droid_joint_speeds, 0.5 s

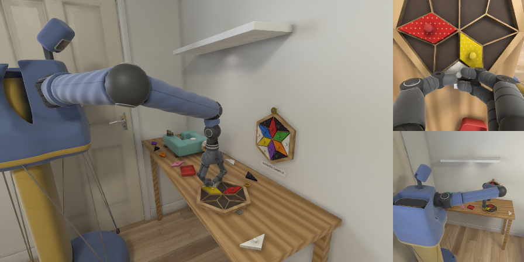R joints 103 72 -120 100 -73 1 -56, 647 -617 843, -3 0 -100, -99 11 3, 3, tips 0 -15 159, 15 13 161, -15 8 159. Torso joints 708. Base. Camera 162 -1351 1355, 47 84 -27, 87 -50 -4

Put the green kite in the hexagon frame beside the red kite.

[0.00, 0.00, 0.00, 0.00, 0.00, 0.00, 0.00, 0.89, 0.000, -0.010, 0.000, 0.000, 0.010, 0.000, 0.000, 0.019, 0.002, 0.000, 0.000, 0.000, 0.000]
